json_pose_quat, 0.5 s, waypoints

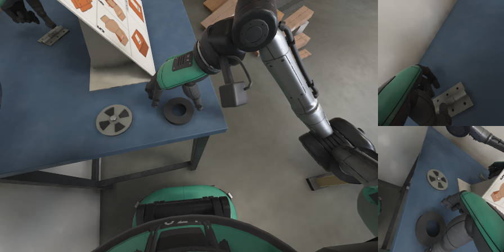R 384 -2 48, 1 0 -100, 20 98 0, 95, tips 15 -8 124, 21 102 126, 4 101 125, -13 103 122, -27 98 106. L 725 415 32, 0 1 -100, -45 -89 -1, 19, tips 16 -23 107, 17 -71 108, 6 -44 74, -10 -40 66, -21 -39 60. Base. Head -5 50. Camera 184 -7 355, 42 -6 -91, -8 -100 2
{"right": {"position": [0.384, -0.002, 0.048], "rotation": [0.004, 0.100, 0.995, 0.000], "gripper": 0.095, "thumb": [0.015, -0.008, 0.124], "index": [0.021, 0.102, 0.126], "middle": [0.004, 0.101, 0.125], "ring": [-0.013, 0.103, 0.122], "little": [-0.027, 0.098, 0.106]}, "left": {"position": [0.725, 0.415, 0.032], "rotation": [0.003, -0.973, 0.232, 0.001], "gripper": 0.019, "thumb": [0.016, -0.023, 0.107], "index": [0.017, -0.071, 0.108], "middle": [0.006, -0.044, 0.074], "ring": [-0.010, -0.040, 0.066], "little": [-0.021, -0.039, 0.060]}, "base": [0.000, 0.000, 0.000], "head": [-0.088, 0.874]}

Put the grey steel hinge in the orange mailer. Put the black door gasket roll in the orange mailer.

{"right": {"position": [0.383, -0.002, 0.015], "thumb": [0.015, -0.008, 0.125], "ring": [-0.012, 0.103, 0.122], "little": [-0.027, 0.101, 0.103]}, "left": {"position": [0.725, 0.411, 0.000], "rotation": [0.003, -0.970, 0.241, 0.001], "gripper": 0.020, "thumb": [0.017, -0.023, 0.107], "index": [0.016, -0.071, 0.108]}, "head": [-0.086, 0.874]}
